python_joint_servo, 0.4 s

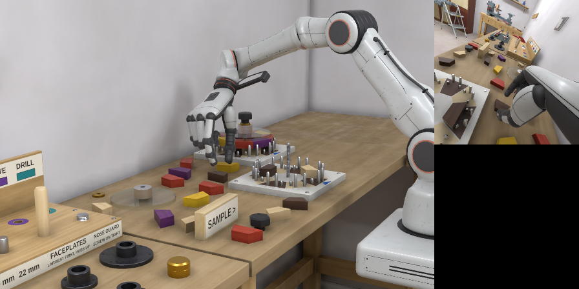R joints 14 38 72 6 110 -137, 631 9 64, -21 13 -97, 12 99 11, 24, tips 21 35 177, 22 99 178, 9 62 105, -14 57 94, -30 55 85. Torso joints 398. Base. Camera -291 1505 503, 52 -83 -22, -85 -53 -1
arm.servo_j([0.250, 0.660, 1.264, 0.100, 1.912, -2.385])
arm.gripper.move(0.024)
arm.move_thumb(0.021, 0.035, 0.177)
arm.move_index(0.022, 0.099, 0.178)
arm.move_middle(0.009, 0.062, 0.105)
arm.move_ring(-0.014, 0.057, 0.094)
arm.move_little(-0.030, 0.055, 0.085)
torso.move(0.398)
base.move(0.000, 0.000, 0.000)

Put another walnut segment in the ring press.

arm.servo_j([0.229, 0.723, 1.186, 0.049, 1.977, -2.440])
arm.move_index(0.021, 0.098, 0.178)
arm.move_ring(-0.014, 0.057, 0.093)
arm.move_little(-0.030, 0.055, 0.084)
